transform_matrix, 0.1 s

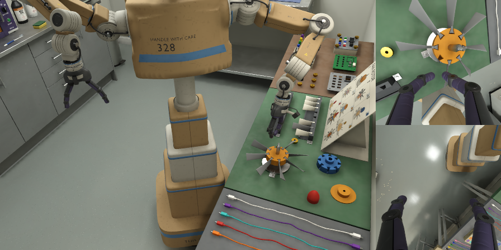R 272 -385 1167, 0 0 -100, 0 100 0, 126, tips 0 -74 146, 0 74 147. L 287 349 898, 16 -17 -97, 63 -74 23, 14, tips 0 15 146, 0 -15 146. Base. Camera 1265 -62 1809, -77 4 -63, 11 99 -8
right matrix: -1.000 0.000 -0.003 0.272 0.000 1.000 0.001 -0.385 0.003 0.001 -1.000 1.167; gripper: 0.126; thumb: 0.000 -0.074 0.146; index: 0.000 0.074 0.147
left matrix: 0.762 0.629 0.157 0.287 0.648 -0.742 -0.171 0.349 0.009 0.232 -0.973 0.898; gripper: 0.014; thumb: 0.000 0.015 0.146; index: 0.000 -0.015 0.146
base: 0.000 0.000 0.000

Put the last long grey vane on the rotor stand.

right matrix: -1.000 0.000 -0.003 0.271 0.000 1.000 0.001 -0.385 0.003 0.001 -1.000 1.167
left matrix: 0.717 0.679 0.158 0.261 0.697 -0.698 -0.163 0.395 0.000 0.227 -0.974 0.906
